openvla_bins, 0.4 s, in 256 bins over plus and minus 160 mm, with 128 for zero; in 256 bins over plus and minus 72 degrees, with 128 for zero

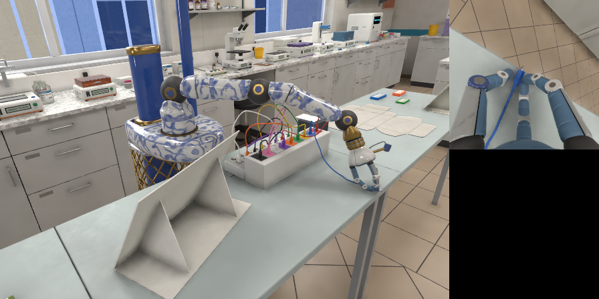R 521 131 1023, 37 93 -2, -71 27 -65, 14, tips 0 -29 148, 7 4 147, -7 3 146. Base. Camera 593, -4 -90 -42

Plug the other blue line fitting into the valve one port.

128 128 128 128 128 128 18 128 132 128 128 128 128 128 128 128 128 128 128
